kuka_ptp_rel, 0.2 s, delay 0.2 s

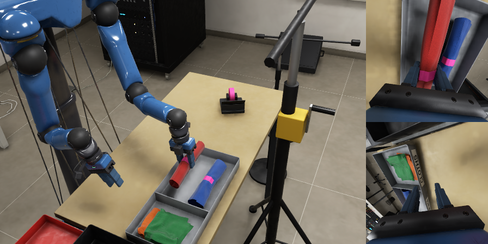R joints 20 -15 136 15 -100 -105, 393 -270 160, 42 12 -90, -91 1 -42, 40. L joints -27 26 80 -4 -98 -63, 560 -16 101, 13 0 -99, 99 1 13, 39. Torso joints 782. Base. Camera 1119 -992 1165, -40 69 -60, 89 46 -6

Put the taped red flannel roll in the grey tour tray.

L: PTP_REL {A1 -0.09, A2 0.04, A3 -0.64, A4 0.00, A5 0.60, A6 0.13}
L: GRIP(29.0)
